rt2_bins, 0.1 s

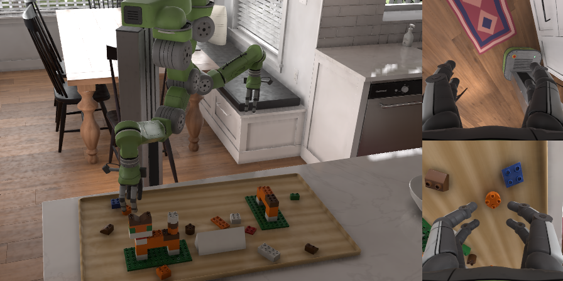R 28 -519 54, 0 0 -100, -14 99 0, 53, tips 19 -35 147, 18 34 146, -18 34 146, -18 -35 147. L 316 397 73, 0 0 -100, 0 -100 0, 126, tips 18 74 147, 18 -74 147, -18 -74 147, -18 74 147. Base. Camera 530 -1779 982, -17 87 -46, 98 20 3

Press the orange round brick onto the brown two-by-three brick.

0 128 129 122 128 128 132 161 128 133 128 128 124 128 128 124 128 128 133 128 128 128 128 128 128 128 0 128 128 128 128 128 128 128 128 128 128 128 128 128 128 128
